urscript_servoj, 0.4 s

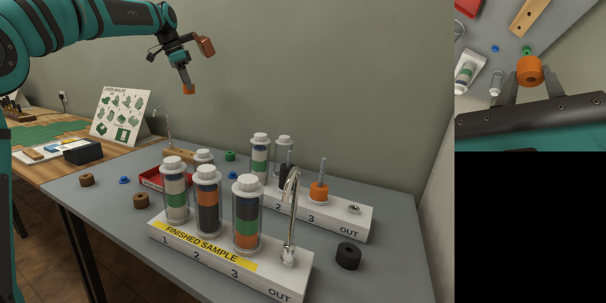R joints -11 10 73 -16 85 54, 795 82 315, 24 -23 -94, 69 73 0, 41. Camera 83 -430 396, 83 41 -37, 44 -90 -1
servoj([-0.1921, 0.1804, 1.2661, -0.2719, 1.4917, 0.9445])
rq_move(159)

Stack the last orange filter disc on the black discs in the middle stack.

servoj([-0.0496, 0.1187, 1.3532, -0.2924, 1.4937, 1.0517])
rq_move(182)
